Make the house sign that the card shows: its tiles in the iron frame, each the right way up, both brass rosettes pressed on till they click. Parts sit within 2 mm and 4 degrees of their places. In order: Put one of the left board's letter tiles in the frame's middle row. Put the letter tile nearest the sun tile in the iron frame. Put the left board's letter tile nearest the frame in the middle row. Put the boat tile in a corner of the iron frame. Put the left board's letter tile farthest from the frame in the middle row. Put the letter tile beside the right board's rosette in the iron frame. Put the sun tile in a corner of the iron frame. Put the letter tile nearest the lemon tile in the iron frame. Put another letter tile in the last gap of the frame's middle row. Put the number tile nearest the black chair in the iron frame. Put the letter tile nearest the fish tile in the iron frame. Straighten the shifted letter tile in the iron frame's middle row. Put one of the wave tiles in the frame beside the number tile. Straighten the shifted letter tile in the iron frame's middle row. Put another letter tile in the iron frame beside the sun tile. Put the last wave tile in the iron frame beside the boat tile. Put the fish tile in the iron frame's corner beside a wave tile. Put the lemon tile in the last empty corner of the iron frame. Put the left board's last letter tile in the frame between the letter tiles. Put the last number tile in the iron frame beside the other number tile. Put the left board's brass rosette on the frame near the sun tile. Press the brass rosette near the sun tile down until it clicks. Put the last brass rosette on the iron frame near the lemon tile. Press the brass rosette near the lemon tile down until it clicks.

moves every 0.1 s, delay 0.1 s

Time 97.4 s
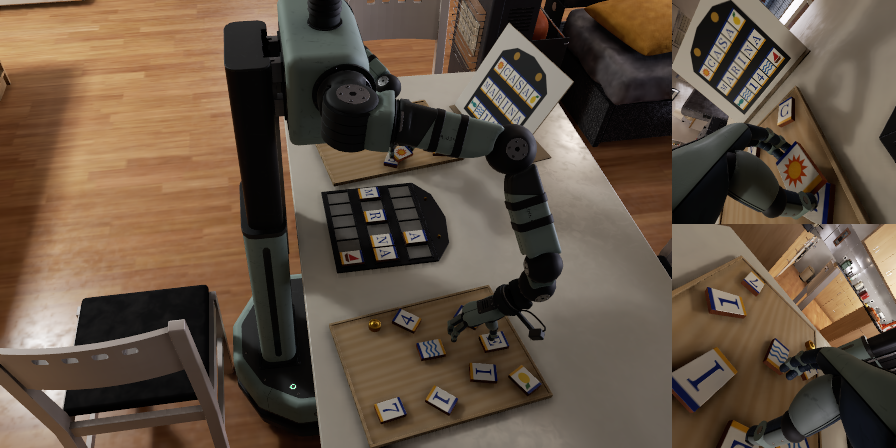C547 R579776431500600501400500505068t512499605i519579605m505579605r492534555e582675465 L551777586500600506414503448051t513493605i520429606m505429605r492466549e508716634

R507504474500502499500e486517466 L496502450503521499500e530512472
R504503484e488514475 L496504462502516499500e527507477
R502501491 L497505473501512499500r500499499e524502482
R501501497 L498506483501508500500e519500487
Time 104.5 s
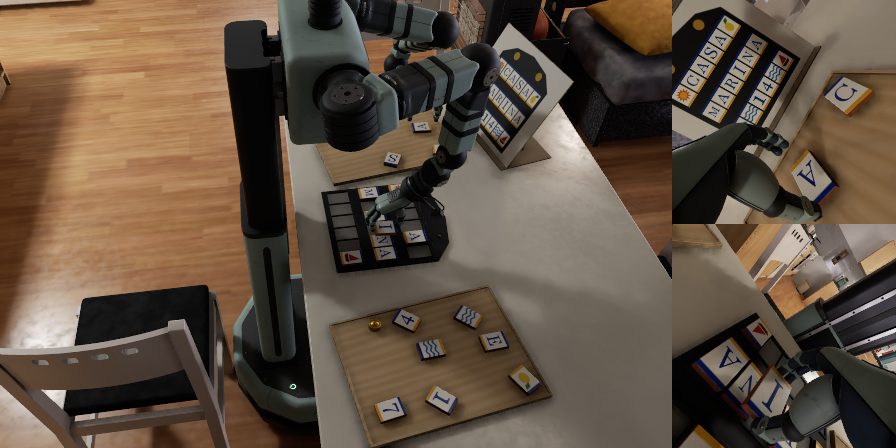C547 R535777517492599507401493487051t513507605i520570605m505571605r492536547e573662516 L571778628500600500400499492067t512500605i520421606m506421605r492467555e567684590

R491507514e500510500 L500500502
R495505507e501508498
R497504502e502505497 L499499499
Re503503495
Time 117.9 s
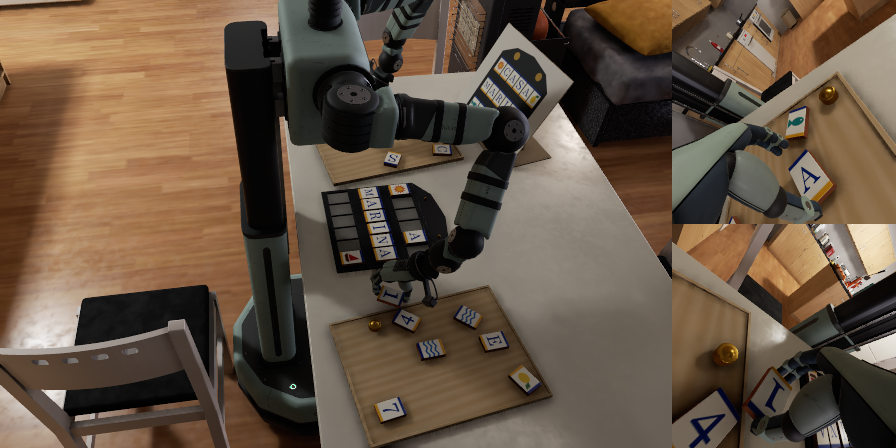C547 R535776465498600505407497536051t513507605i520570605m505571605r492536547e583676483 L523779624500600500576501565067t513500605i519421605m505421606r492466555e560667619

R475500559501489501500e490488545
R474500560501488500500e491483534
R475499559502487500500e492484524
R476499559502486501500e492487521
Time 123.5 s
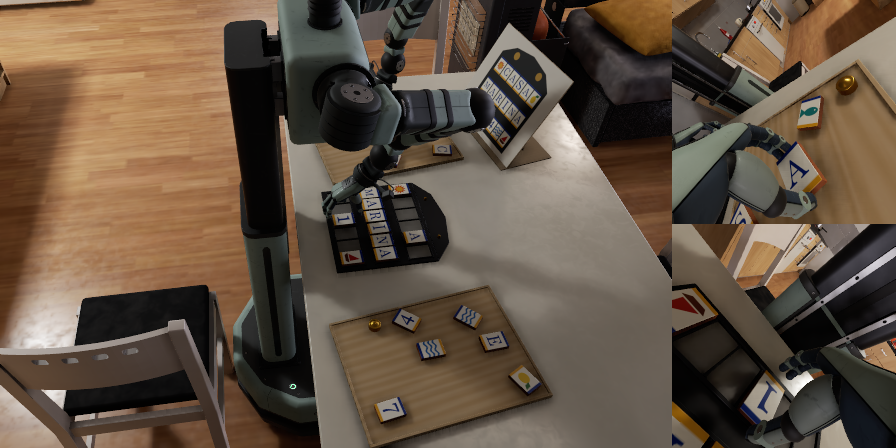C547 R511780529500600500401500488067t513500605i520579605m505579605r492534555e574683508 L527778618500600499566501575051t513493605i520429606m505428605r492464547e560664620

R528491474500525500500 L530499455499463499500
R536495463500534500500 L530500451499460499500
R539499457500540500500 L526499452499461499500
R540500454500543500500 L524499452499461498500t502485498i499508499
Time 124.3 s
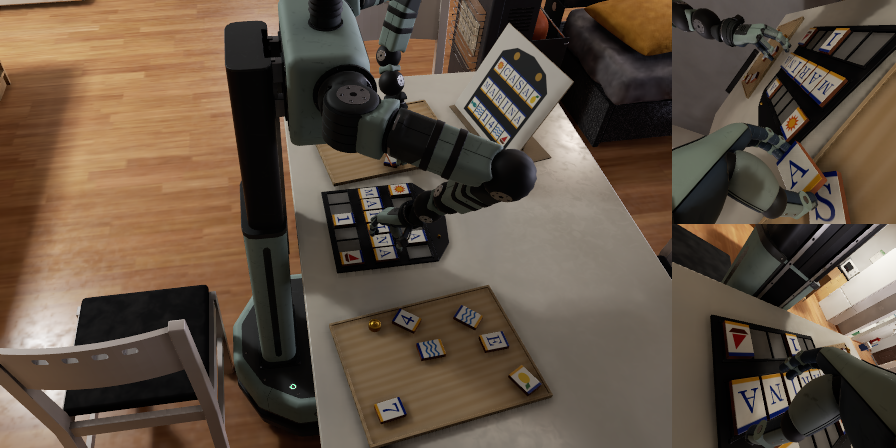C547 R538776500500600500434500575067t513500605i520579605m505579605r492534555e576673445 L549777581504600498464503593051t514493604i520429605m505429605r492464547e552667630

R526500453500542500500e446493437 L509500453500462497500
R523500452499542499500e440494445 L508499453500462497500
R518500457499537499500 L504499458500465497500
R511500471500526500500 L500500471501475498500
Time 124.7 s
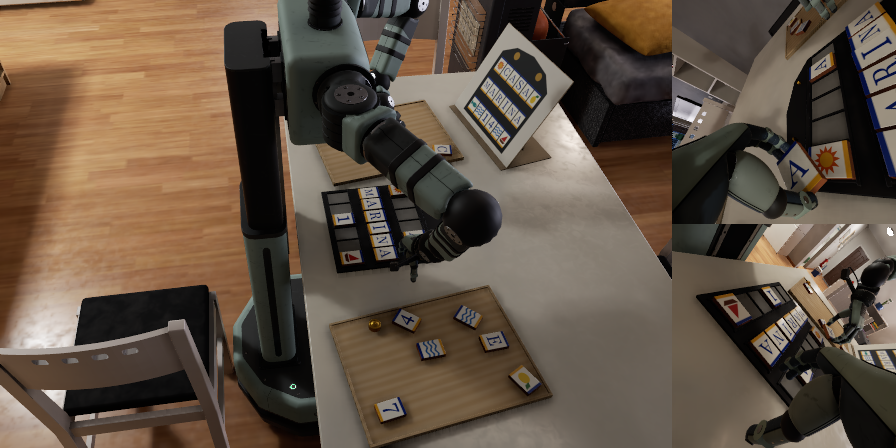C547 R549776480500600500490500599067t513500605i520579605m505579605r492534555e553670417 L554776561507600502420505560051t514493604i520429605m505429605r492464547e552686625

R506500483500516500500 L499501484501485499500
R504500489500511500500 L499501488500490499500e510519463
R503500489499511500500 L499501489500491499500e528501436
R503499488500511500500 L500500489501490499500e532488426
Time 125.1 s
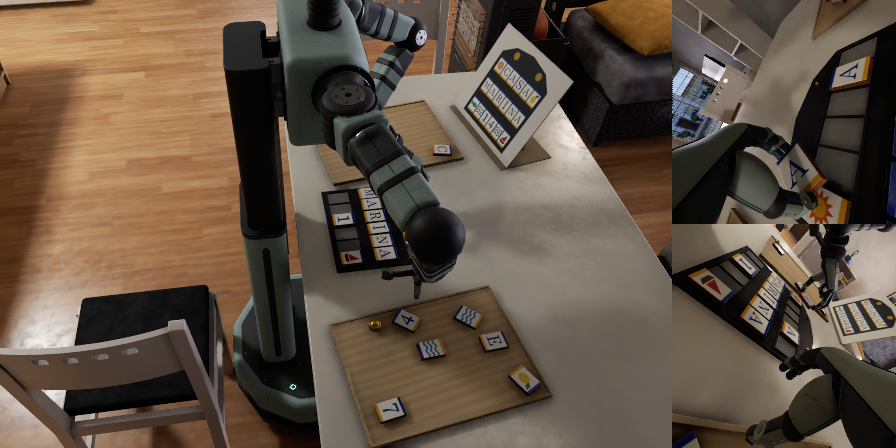C547 R552776471500600500519500598067t513500605i520579605m505579605r492534555e540669409 L553776552507600504406505535051t514493604i520429605m505429605r492464547e553701612

R503499487500511500500 L502498488501490498500e522486440
R503500486500511499500 L500499488501490499500e508494461
R504499478499520499500 L498500484501485499500e501504472
R506498464499533500500e436508488 L495502477501478499500t500485499e494514477
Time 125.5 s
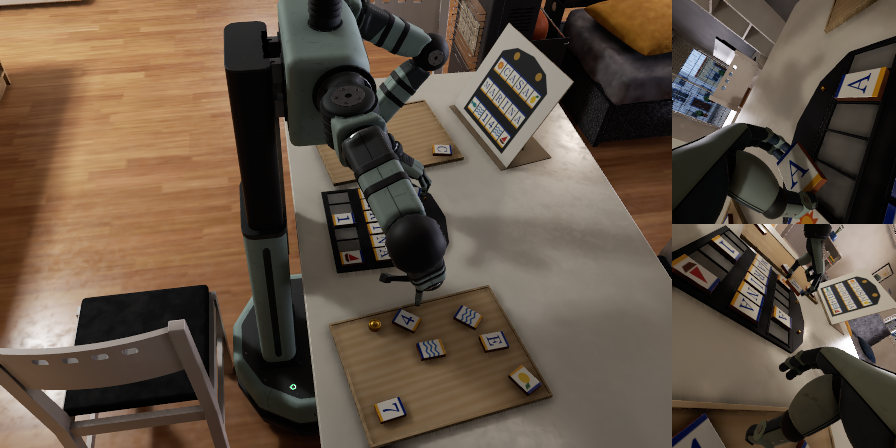C547 R554776465500600500535500594067t513500605i520579605m505579605r492534555e532669406 L553777547507600506402506521051t514493604i520429605m505429605r492464547e562697587

R506498453500540500500e429508493 L494503474501478499500e488520484
R503500448500542500500 L494505479501482499500e486522492
R503500454500539499500 L496506487500488499500e488518498
R500501461499533500500 L499506494500493500500e492513501
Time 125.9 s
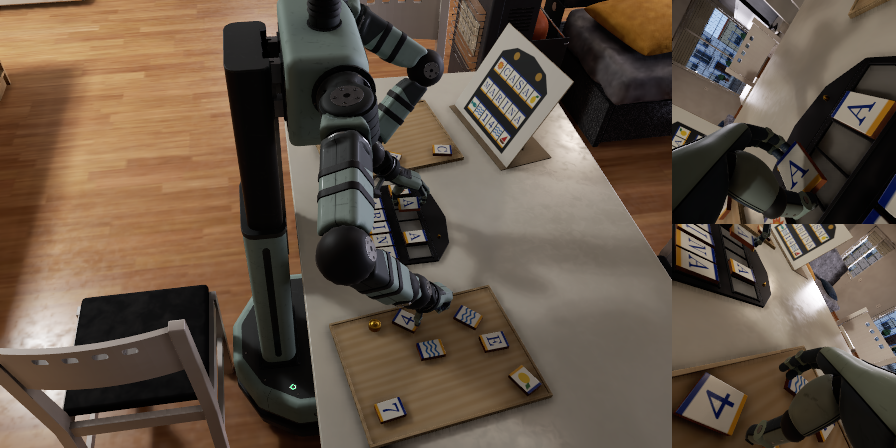C547 R557776447500600501578500563067t513500605i520579605m505579605r492534555e504673403 L551778537506599509401506491051t514493604i520429605m505429605r492464547e558704579

R499502470499526500500 L500504499500497500500e495508502
R499503477500520500500 L499502500e497504503
R498503485500512500500 Le498502503
R498502491499507499500 L499500500
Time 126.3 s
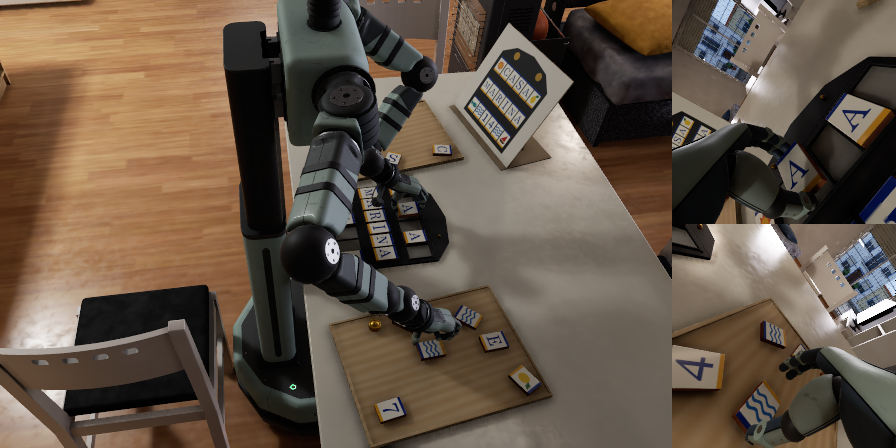C547 R557777433499600501596500527067t513500605i520579605m505579605r492534555e493674405 L551780536505599510401507485051t513493604i520429605m505429605r492464547e555708580

hold
R499500500500501500500
hold
hold
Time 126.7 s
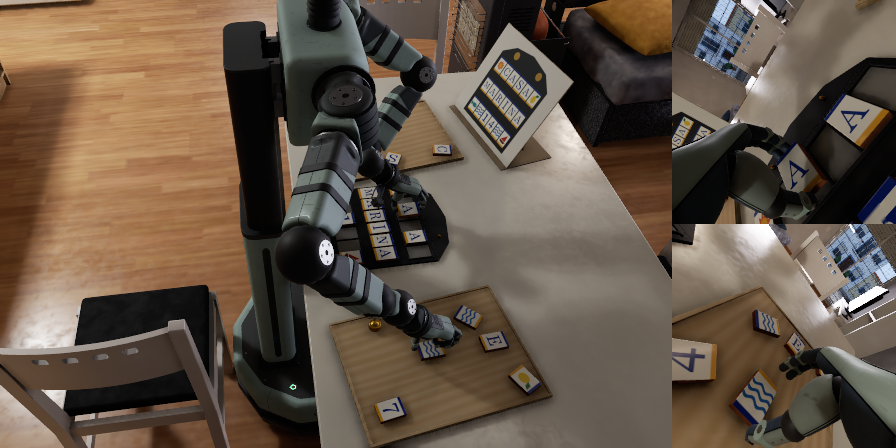C547 R556778431500600500598500521067t513500605i520579605m505579605r492534555e491675406 L551780536505599510401507485051t513493604i520429605m505429605r492464547e555708581

hold
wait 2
R499498502 L499500502
hold
hold
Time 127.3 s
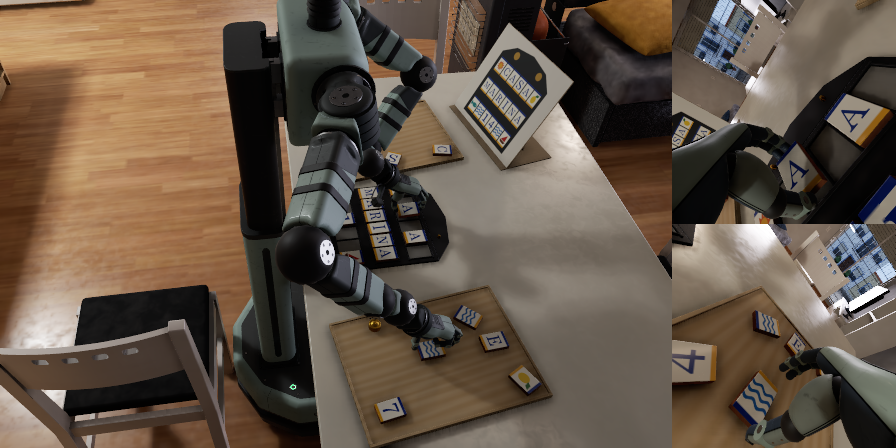C547 R556778431500600500598500521067t513500605i520579605m505579605r492534555e491675406 L551780536505599510401507485051t513493604i520429605m505429605r492464547e555708581

L499499501
hold
L498499502
L498500504t499484499
L499501505499499499500
L499502504
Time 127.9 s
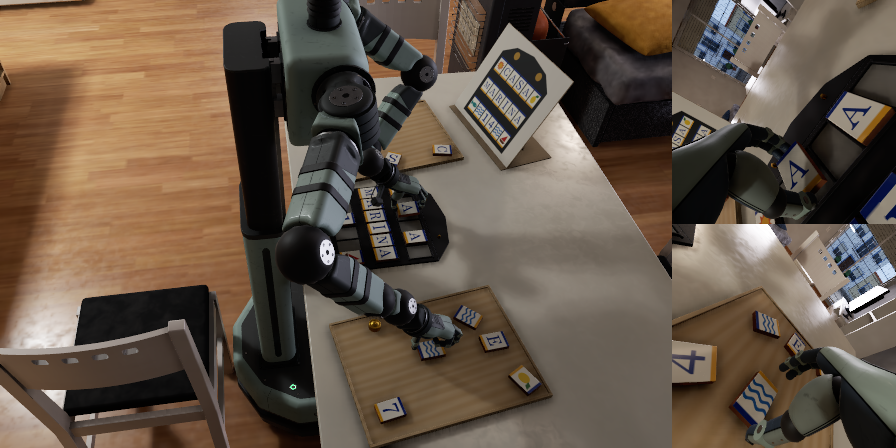C547 R556778431500600500598500521067t513500605i520579605m505579605r492534555e491675406 L551780537505599510401507485051t513493605i520429605m505429605r492464547e555708581

L499503502
L499505501
L499506501
L499505500t502484499
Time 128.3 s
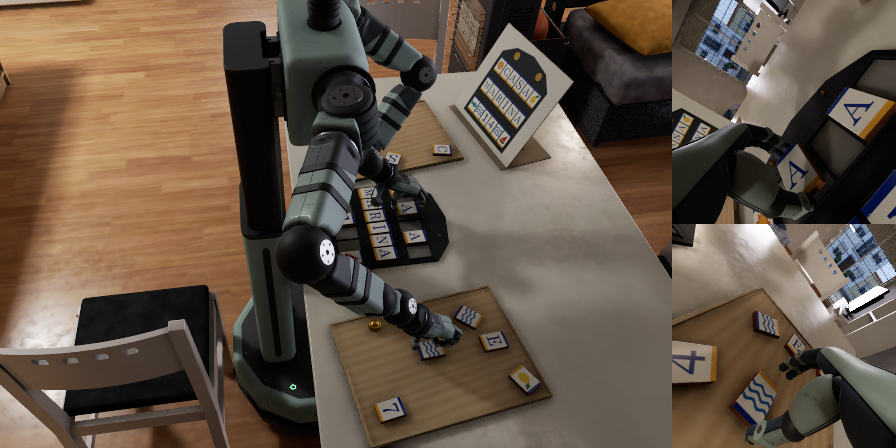C547 R556778431500600500598500521067t513500605i520579605m505579605r492534555e491675406 L551782537506599509402508484051t512493605i520429605m505429605r492464547e555708582

L499503500
L498502499
L497501498499500500500
L497501499496500502500
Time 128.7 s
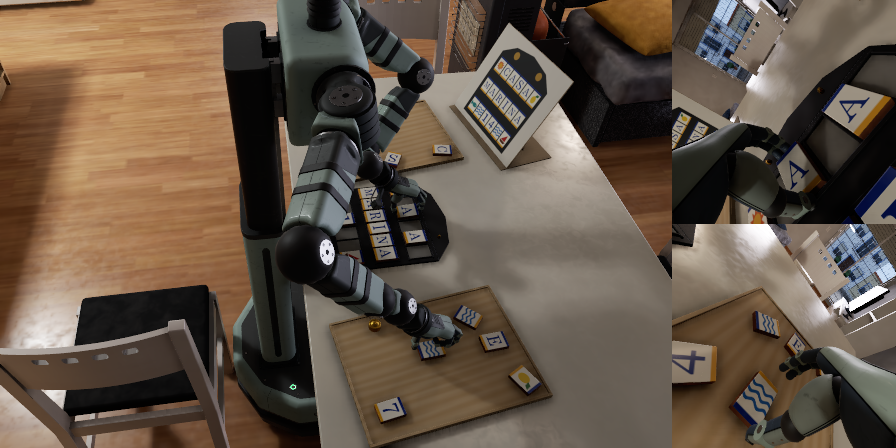C547 R556778431500600500598500521067t513500605i520579605m505579605r492534555e491675406 L551784537506599509402508484051t513493605i520429605m505429605r492464547e554710582

L498502501494500503500
R498499501 L499502502493500504500
L499501502494500503500t500491499i499506500m500505499
Lt500498500i500501500m500501500
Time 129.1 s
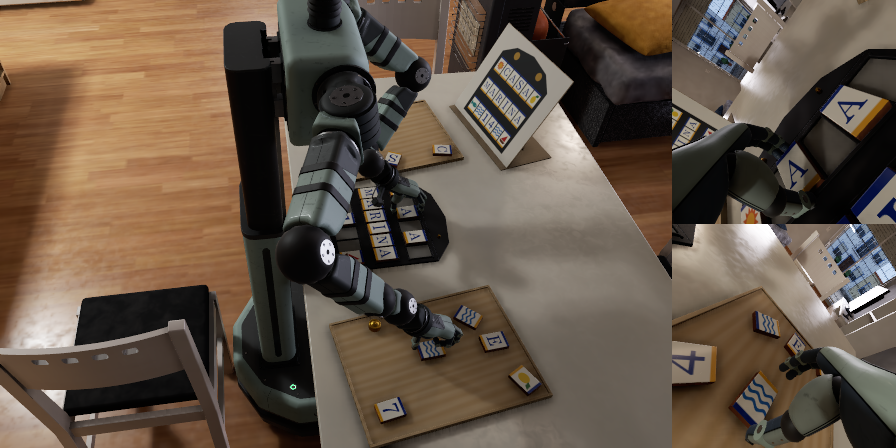C547 R556778431500600500598500521067t513500605i520579605m505579605r492534555e491675406 L551785537502600503401503483051t513492605i520428605m505428605r492464547e552712587

Lt500501500i500499500m500499500
hold
Lt500501500
L499500501499500500500t500501500i500499500m500499500
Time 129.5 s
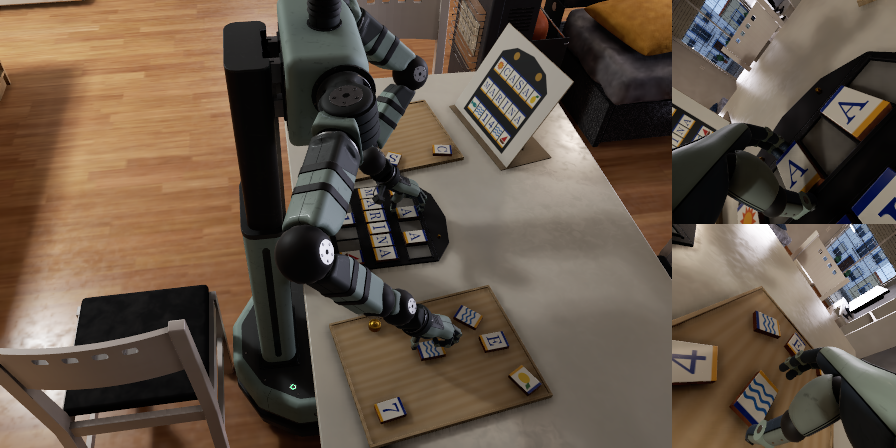C547 R556778431500600500598500521067t513500605i520579605m505579605r492534555e491675406 L551785537501600500401501483054t513493605i520426605m505426605r492464547e551712589

Lt500504500i500497500m500497500
Li500496500m500496500
L499499500m500498500
Li500499500r500501504
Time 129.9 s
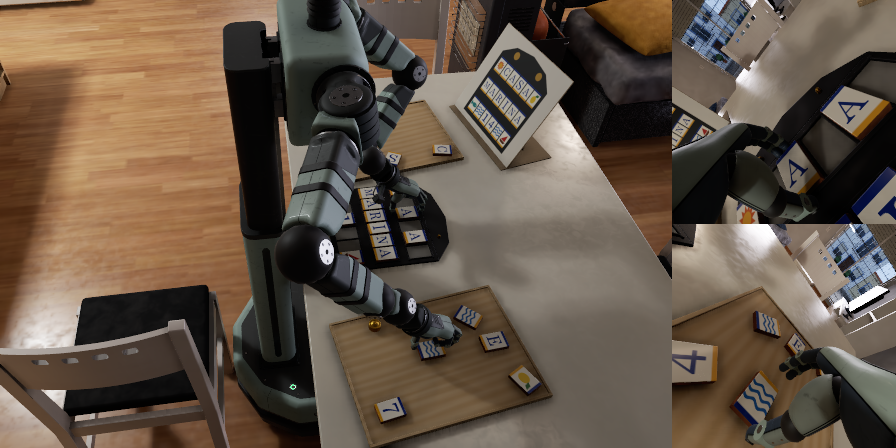C547 R556778431500600500598500521067t513500605i520579605m505579605r492534555e491675406 L551785537501600499401501483060t513496605i520424605m505424605r492464547e551713590

L500497501t500504500i500498500m500498500r500502505
L499492501r500502506
L498487500r500501504
L496485499r500500503
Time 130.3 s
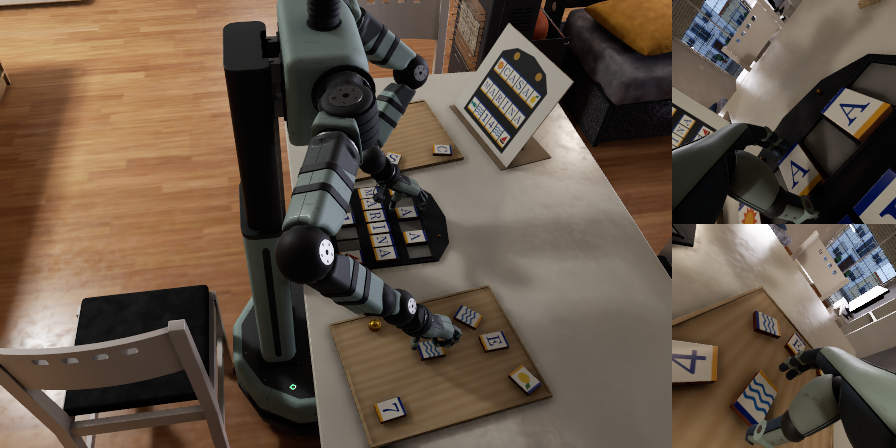C547 R556778431500600500598500521067t513500605i520579605m505579605r492534555e491675406 L551784537501600499401501483066t513500605i520421605m505421605r492466552e552711589

L493485496
L487487492498499500500
L481491488497499500500
L474496483497500500500e500500475
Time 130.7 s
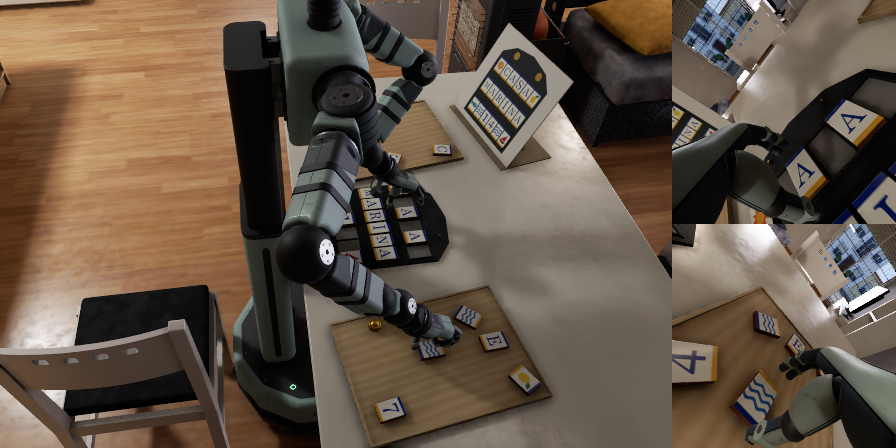C547 R556778431500600500598500521067t513500605i520579605m505579605r492534555e491675406 L548778535501600498401501483067t513501605i520421605m505421605r492466555e557706584

L471499481497500500500e495506478
L473499482496499500500e492509484
L477499485e492509489
L483500489498500500500e493507492
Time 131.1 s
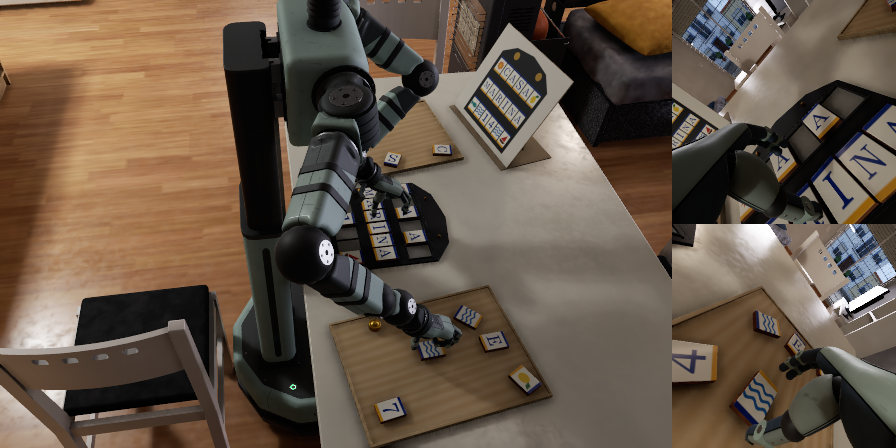C547 R556778431500600500598500521067t513500605i520579605m505579605r492534555e491675406 L537776527502600493402500482067t513501605i520421605m505421605r492466555e555707575

L488500493498500500500e495505495
L492500496e497504498
L495500498e498504501
Le499502501
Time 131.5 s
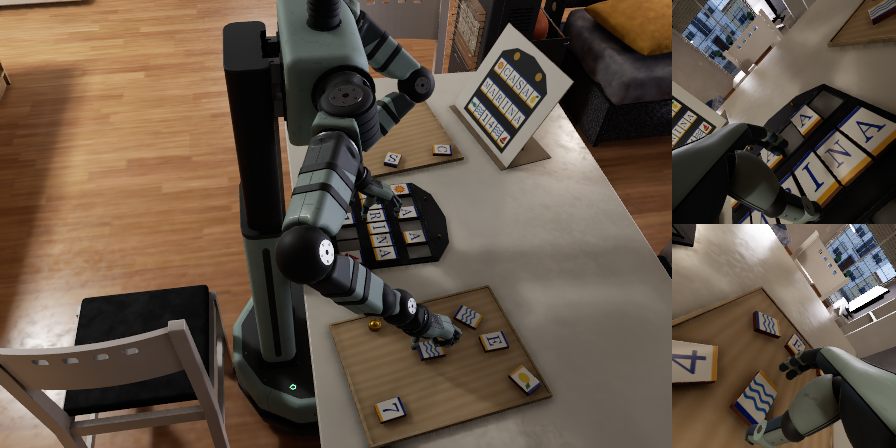C547 R556778431500600500598500521067t513500605i520579605m505579605r492534555e491675406 L532776523502600491402500482067t513501605i520421605m505421605r492466555e553710572

hold
hold
L500509500
L501517500499499500500
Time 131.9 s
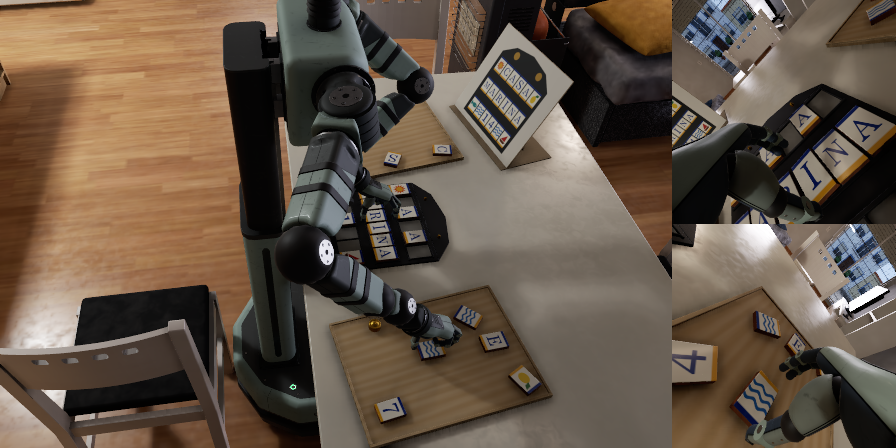C547 R556778431500600500598500521067t513500605i520579605m505579605r492534555e491675406 L532777523502600491402500482067t513501605i520421605m505421605r492466555e553710572

L500517500
L500513500i500503500m500502500
L500508500t500501500i500502500m500501500
L499505500t500496501i500504501m500503500
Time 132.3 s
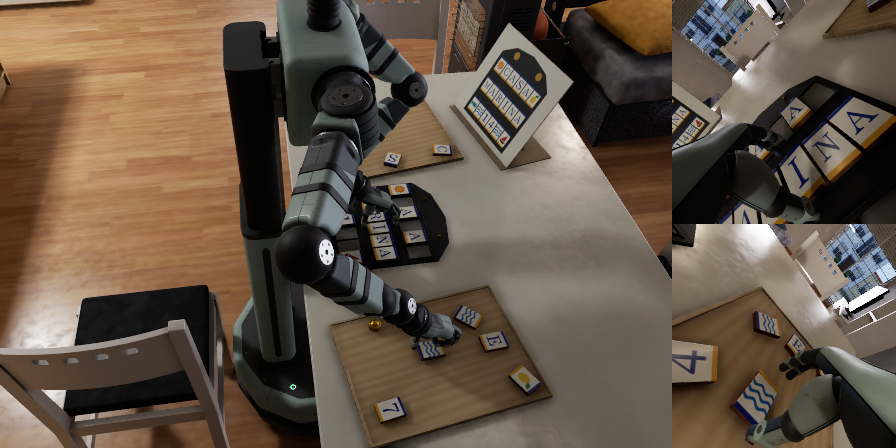C547 R556778431500600500598500521067t513500605i520579605m505579605r492534555e491675406 L532784523502599490402500481066t513501605i520422605m505422605r492466555e549714574

L499502500t500500499i500501500m500501500
Lt500499500
Lt500497500i500502500m500502500
Lt499500500i500501500m500501500
Lt500497500i500505500m500505500
Lt500494500i500505500m500505500
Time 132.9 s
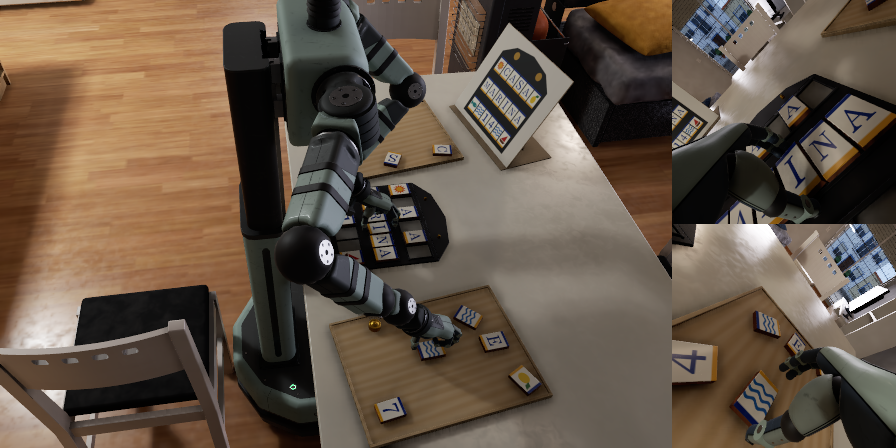C547 R556778431500600500598500521067t513500605i520579605m505579605r492534555e491675406 L532785523502599490402500481061t513498605i520425605m505424605r492466555e549715575

Lt500491500i500505500m500505500
Lt500497500i500504500m500505500
Lt500499500i500502500m500502500
Lt500494500i500505500m500504499r500500499
Lt501487500i500507500m500506499r500500497
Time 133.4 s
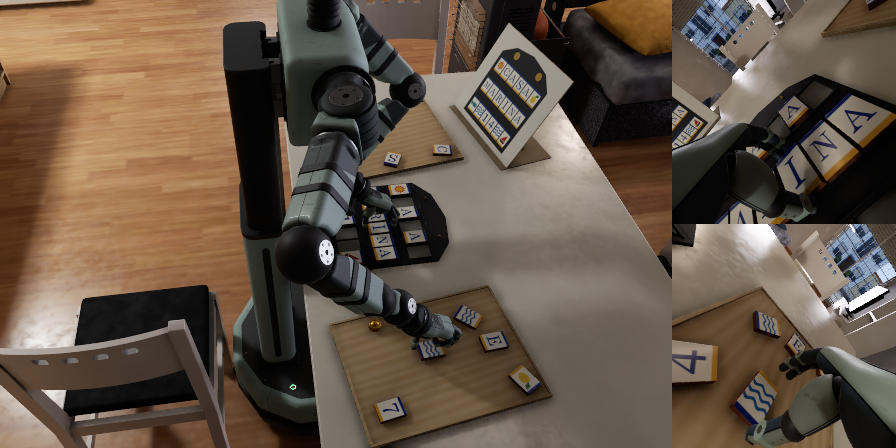C547 R556778431500600500598500521067t513500605i520579605m505579605r492534555e491675406 L532784523502599490402500481054t513495605i520429605m505429606r492466555e549715575

Lt501486500
L499496500t501486499i499508500m500508499
L499493500501500500500i499508499r500500498
L499492500506501499500r500500498
